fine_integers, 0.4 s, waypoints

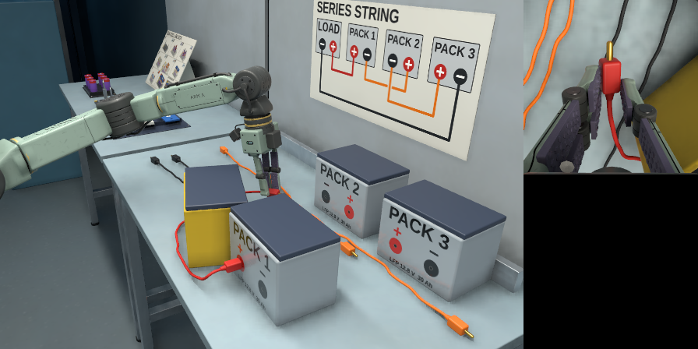R 849 -118 98, 9 -15 -98, -84 -54 0, 19. Base. Camera 469 -1013 577, 34 84 -42, 93 -38 0
84863,-11844,9758,26776,-14544,2322,1863,0,0,0

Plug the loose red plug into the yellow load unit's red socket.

83939,-4861,10176,27791,-13046,2056,954,16,2,-3
